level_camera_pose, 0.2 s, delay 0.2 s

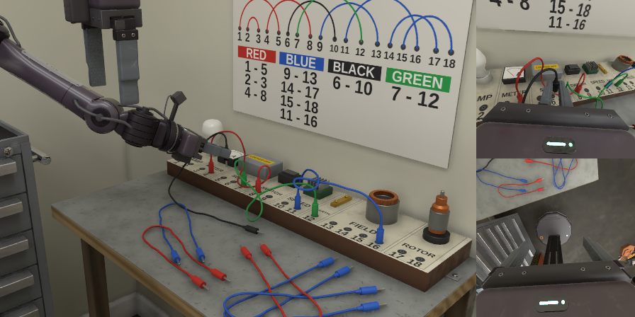R -156 133 635, 0 100 0, 52 0 -85, 110. L -33 393 1127, 84 39 38, 44 -5 -90, 12. Base. Camera 512, 0 34 94, 100 0 0
R461533409500600500552500415110 L492598532584539538544495410012 B500500500

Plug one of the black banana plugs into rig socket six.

L494606533584537539542500409000
